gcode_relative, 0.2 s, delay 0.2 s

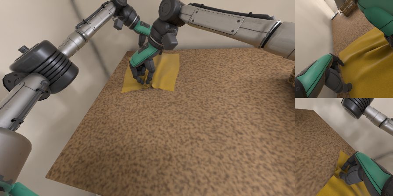R 543 199 814, -1 -1 -100, -30 95 -1, 0, tips 15 37 123, 16 56 124, 7 44 73, -10 41 65, -21 40 58. L 733 237 821, 9 2 -100, -26 96 0, 41, tips 15 -8 124, 15 -85 126, 6 -44 75, -10 -40 66, -21 -39 59. Base. Head 22 28. Camera 243 34 1094, 59 33 -74, 35 -93 -14

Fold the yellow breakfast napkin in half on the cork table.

T1 G91 G1 X0.0 Y0.0 Z0.0 A0.0 B0.0 C0.0 S0.7
T2 G91 G1 X-0.3 Y-0.1 Z-2.7 A0.0 B0.0 C0.0 S40.6
